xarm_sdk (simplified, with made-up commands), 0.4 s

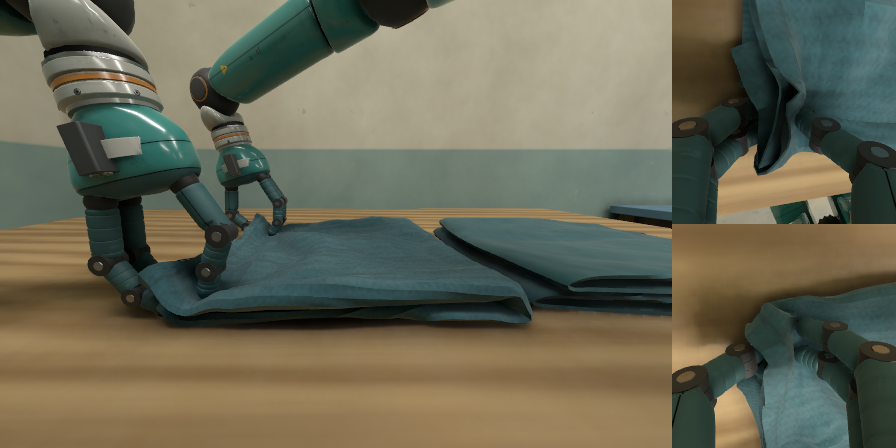R 602 -65 21, -10 -25 -96, -35 -90 27, 17, tips 0 -18 145, 12 17 147, -12 15 147. L 399 19 20, -8 -21 -97, -35 -91 22, 17, tips 0 17 146, 12 -17 147, -12 -17 146. Base. Head -22 12. Camera 174 -35 118, 91 -37 -21, -37 -93 0
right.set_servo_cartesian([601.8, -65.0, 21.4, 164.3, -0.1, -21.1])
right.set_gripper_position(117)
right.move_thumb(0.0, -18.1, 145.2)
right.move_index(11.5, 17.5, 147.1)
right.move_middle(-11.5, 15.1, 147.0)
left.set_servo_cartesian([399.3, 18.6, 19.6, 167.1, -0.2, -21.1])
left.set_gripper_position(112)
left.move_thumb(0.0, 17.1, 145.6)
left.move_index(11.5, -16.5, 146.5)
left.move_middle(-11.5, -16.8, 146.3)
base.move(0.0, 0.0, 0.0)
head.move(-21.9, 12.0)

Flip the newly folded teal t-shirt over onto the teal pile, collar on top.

right.set_servo_cartesian([599.9, -71.1, 18.3, 161.2, -0.1, -20.9])
right.set_gripper_position(0)
right.move_thumb(0.0, -13.4, 145.6)
right.move_index(11.5, 9.9, 146.2)
right.move_middle(-11.5, 7.7, 146.6)
left.set_servo_cartesian([397.3, 13.1, 17.2, 164.3, -0.2, -21.3])
left.set_gripper_position(0)
left.move_thumb(0.0, 11.7, 145.9)
left.move_index(11.5, -9.4, 146.8)
left.move_middle(-11.5, -9.9, 146.5)
base.move(0.0, -0.2, 0.0)
head.move(-21.8, 12.0)
